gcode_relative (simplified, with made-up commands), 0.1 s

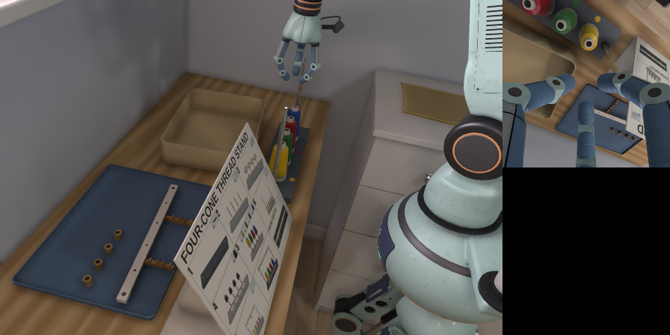R 380 -190 339, 0 -1 -100, -6 100 -1, 26, tips 0 -21 147, 18 10 146, -18 10 146. Base. Camera 291 730 751, 14 -78 -61, -96 -25 10

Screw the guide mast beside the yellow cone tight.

G91 G1 X-0.4 Y11.6 Z-0.2 A-0.2 B0.0 C9.1 S26.3
